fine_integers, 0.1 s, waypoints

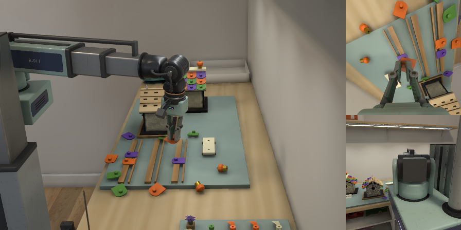R -127 -605 143, 11 7 -99, 34 93 11, 11. Base. Camera -1458 -717 730, 93 8 -36, 6 -100 -5
-12668,-60499,14256,5362,29991,1415,1076,0,0,0

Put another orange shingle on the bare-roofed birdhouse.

-4551,-58883,17514,-1652,31458,500,0,46,-13,0
